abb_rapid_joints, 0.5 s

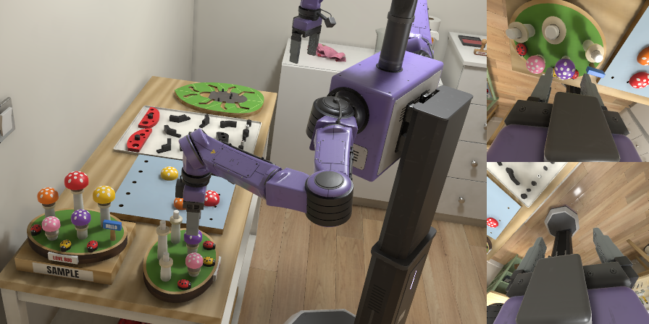R joints 148 43 58 115 99 103 -154, 396 -150 359, 0 0 -100, 0 -100 0, 94. L joints 96 127 77 129 -66 -104 73, 257 507 129, 0 1 -100, 59 -80 0, 56. Torso joints 821. Camera -463 1342 983, 49 -70 -52, -79 -61 8
T_ROB_R: MoveAbsJ [148.4,42.9,57.8,115.4,98.7,103.4,-153.5], vmax, fine, tool0;
T_ROB_R: g_MoveTo 94.0;
T_ROB_L: MoveAbsJ [96.3,126.7,77.0,129.4,-65.7,-104.1,72.5], vmax, fine, tool0;
T_ROB_L: g_MoveTo 55.8;
Set_torso [821.0];

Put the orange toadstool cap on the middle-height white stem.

T_ROB_R: MoveAbsJ [148.4,42.9,57.8,115.5,98.7,103.4,-153.5], vmax, fine, tool0;
T_ROB_L: MoveAbsJ [94.0,105.0,76.5,128.2,-66.3,-99.6,86.9], vmax, fine, tool0;
T_ROB_L: g_MoveTo 58.8;
